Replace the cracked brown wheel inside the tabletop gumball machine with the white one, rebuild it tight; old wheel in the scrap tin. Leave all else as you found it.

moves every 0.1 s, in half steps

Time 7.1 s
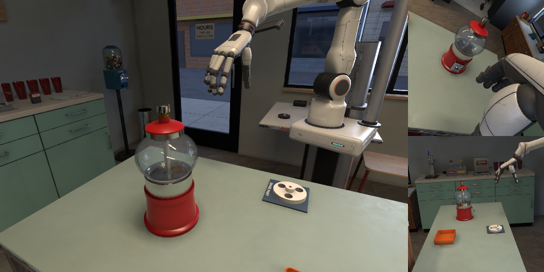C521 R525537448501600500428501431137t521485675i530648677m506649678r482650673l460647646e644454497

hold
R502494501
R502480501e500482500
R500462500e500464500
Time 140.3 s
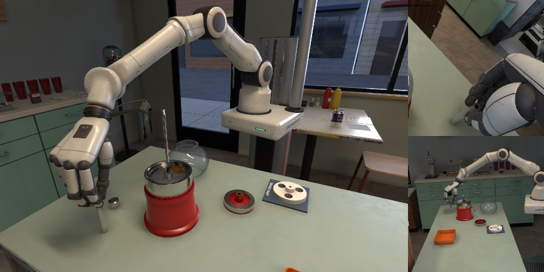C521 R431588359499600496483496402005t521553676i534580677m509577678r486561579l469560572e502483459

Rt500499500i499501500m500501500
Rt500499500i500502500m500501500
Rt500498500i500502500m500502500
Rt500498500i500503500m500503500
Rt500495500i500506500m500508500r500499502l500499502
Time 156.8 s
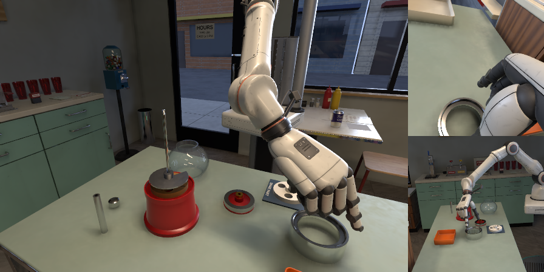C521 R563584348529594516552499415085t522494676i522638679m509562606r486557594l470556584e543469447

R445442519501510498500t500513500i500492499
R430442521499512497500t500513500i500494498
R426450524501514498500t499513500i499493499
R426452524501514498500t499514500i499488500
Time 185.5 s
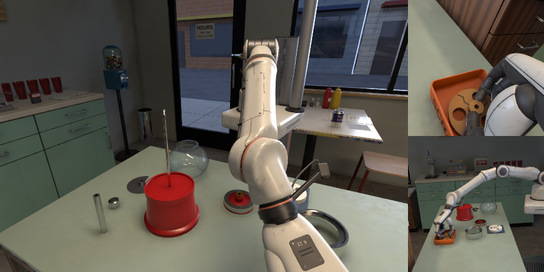C521 R548610301525597502520497402010t525544654i525585657m509564589r486561580l469560572e540508425

hold
hold
hold
R501500503t501510496i502491496
Rt500504499i500497499
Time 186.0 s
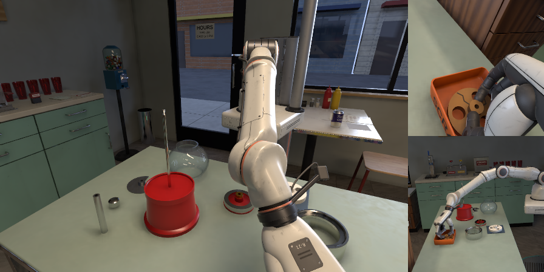C521 R548611301525597502520497402010t526544654i525585657m509564589r486561580l469560572e540509425

Rt500499500i500501500
Rt500498500
Rt500498500i500501500
Rt500498500i500502500
Rt499494501i499507500m500499502r500499502l500499502
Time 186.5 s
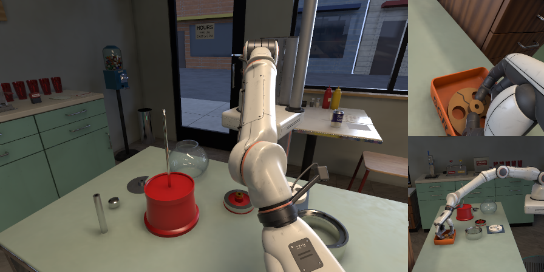C521 R548611301525597502520497402013t526542654i525588657m509564589r486561580l469560572e540509425

Ri499507500m500499508r500496504l500500504
Rt498494501m500497510r500498508l500498505
Ri500501500m499499510r500499506l501497508
R501496503m499500508r500500504
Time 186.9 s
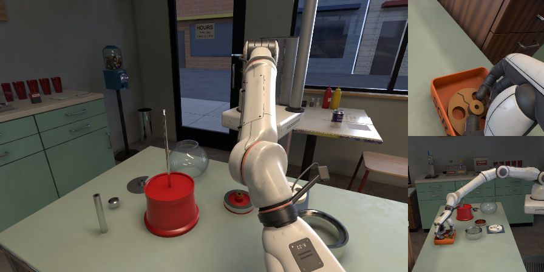C521 R548611301525597502520497402020t524537654i524594657m509561600r486558587l469557579e540509425

R501478503t498497501r500500503l501500502
R500456504t498495501i499503500r500500503l501500502
R500436512498498499500t499498500i499504499m500500501r500500503
R505436524t501500500m500500501r500500503
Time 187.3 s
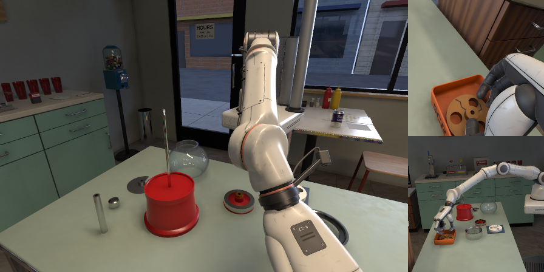C521 R548602303525597501520496402026t523533655i524598656m509562605r486557591l470556583e540503426

R510454550501496498500t501502500r500500503l500499502
R515476576502492497500
R518490599503490495500
R520494607503490495500
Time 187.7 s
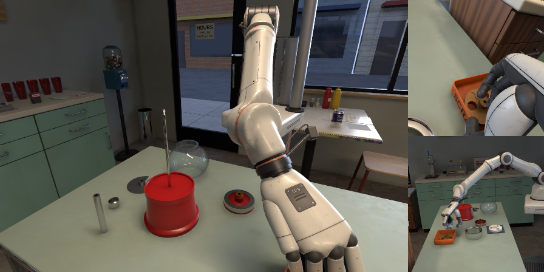C521 R552597320527596503525496403024t523535655i524598656m509562605r486557594l469555585e541486434

R521496610503490495500
R521498610506488494500
R520498612506488494500
R521498610504488493500
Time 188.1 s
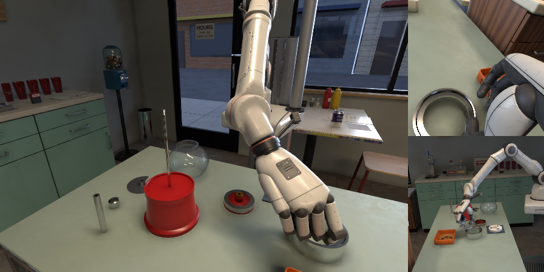C521 R556596344530595506532496405024t523535655i524598656m509562605r486557594l469555585e541471445

R523498611504488493500
R523498611506488494500
R521498610507488492500
R521498610507488492500
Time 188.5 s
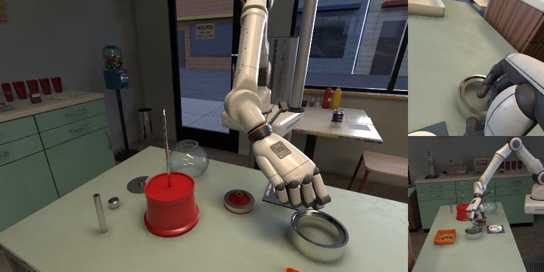C521 R561596368533594510539496408024t523535655i524598656m509562605r486557594l469555585e542462455

R521498610506488494500
R522500605504490493500
R519506595503490495500
R514514578505492496500
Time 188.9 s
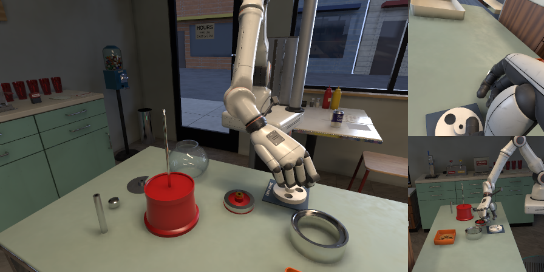C521 R565596389535593513545496411024t523535655i524598656m509562605r486557594l470555585e542455463

R508526549505494496500
R505532524
R502524508
hold
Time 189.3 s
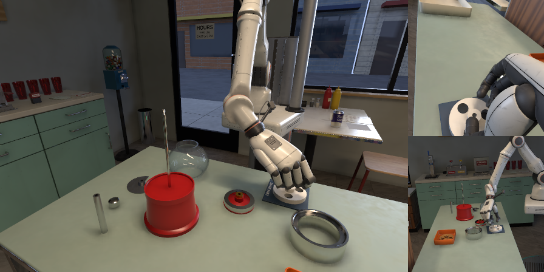C521 R566602394537592515546496411024t523535655i524598656m509562605r486557594l470555585e541457462

hold
hold
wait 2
R497498501
hold
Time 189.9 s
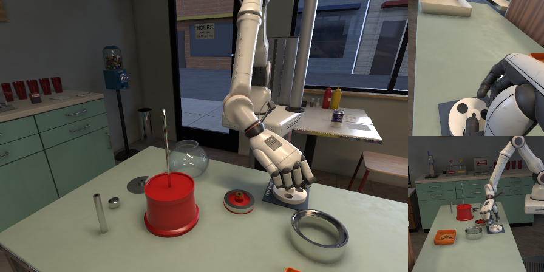C521 R566602393537592516546497411024t523535655i524598656m509562605r486557594l470555585e541457461

hold
hold
R498518503
R499536502
R501538503
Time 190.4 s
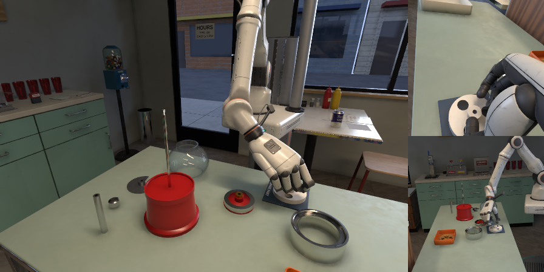C521 R566606393537592516546497411024t523535655i524598656m509562605r486557594l470555585e540459458

R501528503t500503500i500498501
R499516502t501506500i501496501
R499508502i501495500
Ri501494500
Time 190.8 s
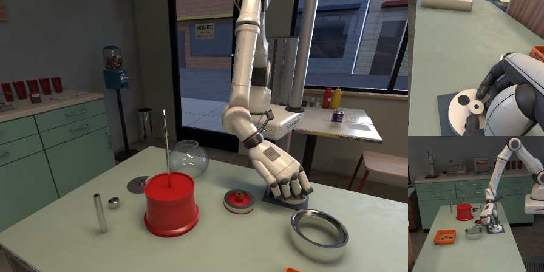C521 R566610393537592516546497411019t524539655i525595657m509562605r486557594l470555585e539462455

Rt500497500i500495500
Ri500495500
Ri500495500
Ri500495500
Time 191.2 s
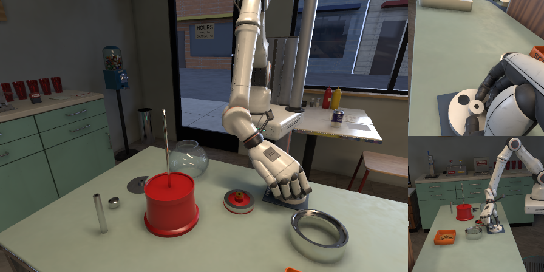C521 R566610393537592515546497411018t524536655i525590656m509562605r486557594l470555585e539462455

Rt500504499i500499500
Rt501510497i501495497m500500497r500500497l501501497
Rt501514496i502490495m500500495r500500496l501501496
Rr500500496
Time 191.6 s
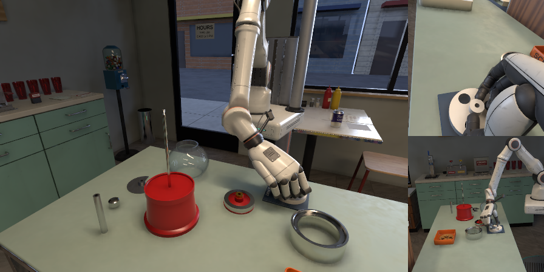C521 R566610393537592516546497411013t524541654i525588655m509562602r486557591l470556582e539462455

Rm500500495r500500496l501501496
Rt501511496i502490496m500500496r499500496
Rt501511496i502489496m500500496r499500496l501501497
R501496503t501512495m500500496r500501496l500501497
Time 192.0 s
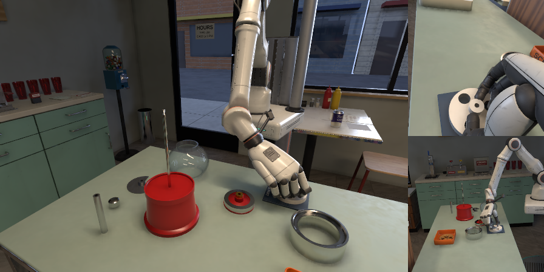C521 R566610393536592516546497411012t525541655i526587656m509562596r486557586l470557578e539462455

R501484503m500500496r500501496l500501497
R501468503m500500496r500501496l500501497
R499444502t501514495i502488495m500501496r500501497l500501497
R496422502
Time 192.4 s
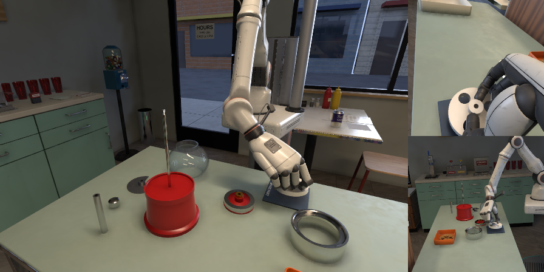C521 R566604393537592515546497411012t525541655i526587656m509562591r486559581l469559574e540458460

R486404501500502500500m500502498r499502498l500501498
R474396496500504500500
R459398495501506498500
R445402491501508498500
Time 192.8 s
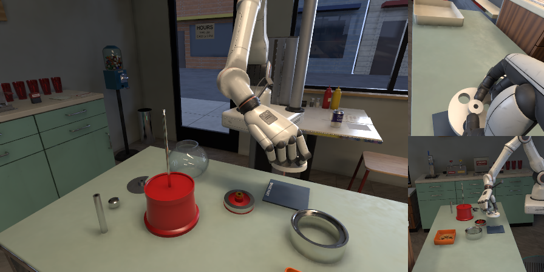C521 R561583392537592513543496410013t525541656i526586656m509564589r486560580l469560572e544449475

R429412486503510499500
R419422485503510499500
R411432482503512499500
R408436483500514500500
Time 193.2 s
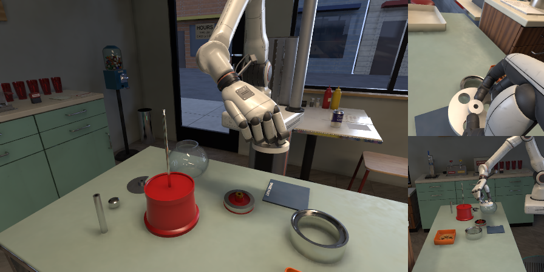C521 R542564387539592510534496406013t525541656i526586656m509564589r485560580l469560572e543447482

R408438483500514500500
R406436482502514501500
R409438481502514501500
R409438481500514500500
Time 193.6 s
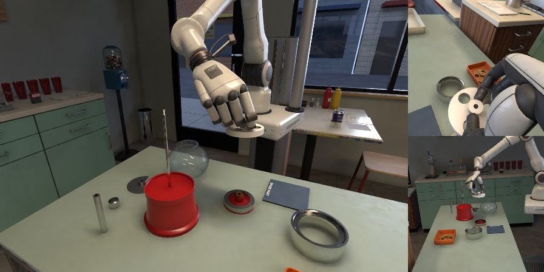C521 R522551382539592506523497403013t525541656i526586656m509564589r485560580l469560572e539447484

R408438483500514500500
R408438483502514501500t502515493i501489495r500501499
R408438483502514501500
R410438484500514500500
